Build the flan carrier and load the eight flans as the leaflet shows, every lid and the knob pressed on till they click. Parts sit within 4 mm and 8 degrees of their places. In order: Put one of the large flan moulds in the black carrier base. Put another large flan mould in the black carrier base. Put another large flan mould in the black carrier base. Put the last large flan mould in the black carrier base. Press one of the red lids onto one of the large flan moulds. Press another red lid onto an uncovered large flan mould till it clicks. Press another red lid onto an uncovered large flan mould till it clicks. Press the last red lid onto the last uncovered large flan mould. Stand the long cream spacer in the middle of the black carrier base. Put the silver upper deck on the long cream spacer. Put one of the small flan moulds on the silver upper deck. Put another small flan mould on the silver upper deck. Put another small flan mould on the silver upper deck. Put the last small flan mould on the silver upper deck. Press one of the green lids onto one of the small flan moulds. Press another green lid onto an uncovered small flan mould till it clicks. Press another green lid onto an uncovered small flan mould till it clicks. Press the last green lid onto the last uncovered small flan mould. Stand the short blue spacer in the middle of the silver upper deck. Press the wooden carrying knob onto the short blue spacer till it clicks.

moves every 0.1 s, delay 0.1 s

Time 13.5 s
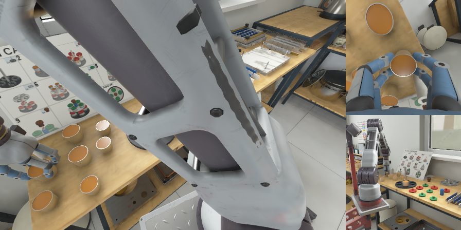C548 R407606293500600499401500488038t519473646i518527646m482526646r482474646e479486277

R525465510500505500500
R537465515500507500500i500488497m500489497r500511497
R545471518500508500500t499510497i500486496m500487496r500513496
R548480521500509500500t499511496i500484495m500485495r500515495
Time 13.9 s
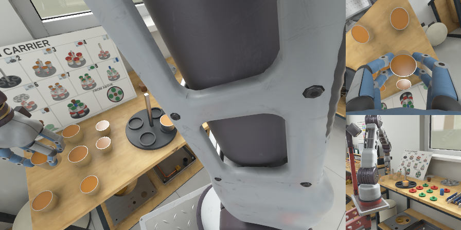C548 R418593297500600499400500495038t519473646i518527646m482526646r482474646e491479276

R551486522501510499500t500512496i500483495m500484495r500516495
R552493522501511499500
R553497522500511499500
R552500523500510499500
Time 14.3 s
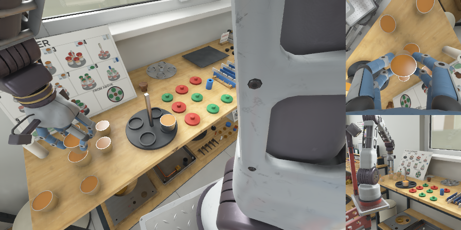C548 R441589307499600500401499511037t519474646i518527646m482525646r482475646e512471275

R552503523500510499500
R552505522500509499500
R553506522501509500500
R552508521501508500500
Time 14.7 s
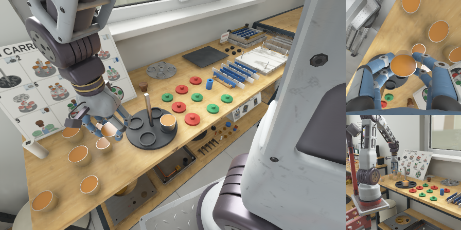C548 R463590316499600499403500524037t519474646i518527646m482525646r482475646e523469273

R550511520501507499500
R541514517500505499500
R527517511
R514516506
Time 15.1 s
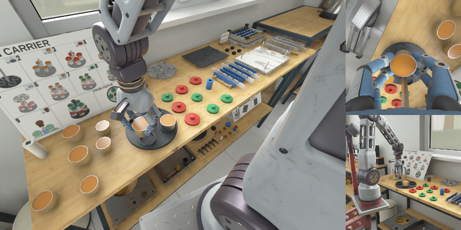C548 R478595322499600499405499532037t519474646i518527646m482525646r482475646e528468272

R505511502
R501506501
hold
R499501500
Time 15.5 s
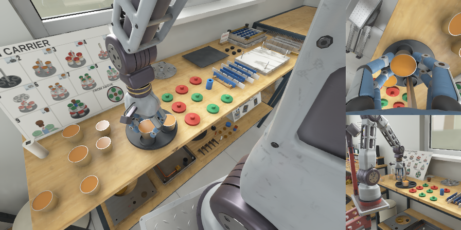C548 R481599323500600500405500531037t519474646i518527646m482525646r482475646e526469275

hold
hold
hold
R498501498
R497503495t499512497i501483495m501484496r501515496
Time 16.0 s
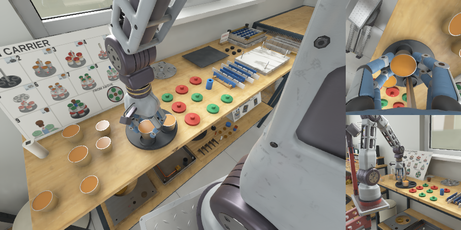C548 R480599323500600500405500531037t519474646i518527646m482525646r482475646e526469275

R496505494i501483495m501484496r501515496
R497505496i501483495m501485496r501515496
R498507498i501483494m501484495r501515495
R500509499i501483495m501484495r501515496
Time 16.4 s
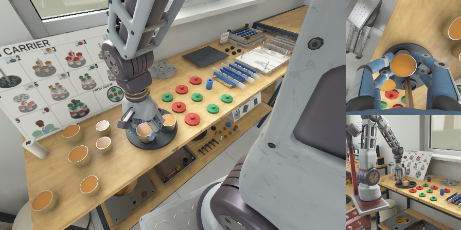C548 R479602321500600500405500531037t519474646i518527646m482525646r482475646e524469276

R500510500
R500509500i501483495m501485495r501515495
R500506500
Ri501483495m501485495r501515495
